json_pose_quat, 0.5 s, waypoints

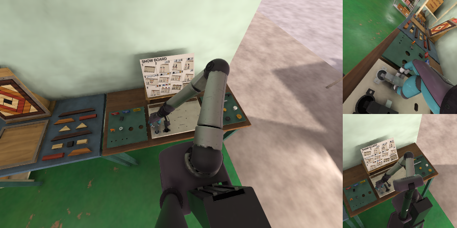R 405 183 919, 0 0 -100, 3 100 0, 21, tips 15 29 124, 24 64 125, 6 65 124, -10 43 56, -22 42 51. Base. Head -12 60. Camera 7 140 1753, 49 -10 -87, -20 -98 0
{"arm": {"position": [0.405, 0.183, 0.919], "rotation": [0.001, 0.013, 1.000, -0.002], "gripper": 0.021, "thumb": [0.015, 0.029, 0.124], "index": [0.024, 0.064, 0.125], "middle": [0.006, 0.065, 0.124], "ring": [-0.010, 0.043, 0.056], "little": [-0.022, 0.042, 0.051]}, "base": [0.000, 0.000, 0.000], "head": [-0.201, 1.049]}

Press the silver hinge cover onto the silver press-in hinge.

{"arm": {"position": [0.405, 0.183, 0.920], "rotation": [0.001, 0.014, 1.000, -0.003], "gripper": 0.031, "thumb": [0.015, 0.020, 0.124], "index": [0.024, 0.073, 0.125], "middle": [0.006, 0.073, 0.124], "ring": [-0.010, 0.043, 0.057], "little": [-0.021, 0.041, 0.051]}}
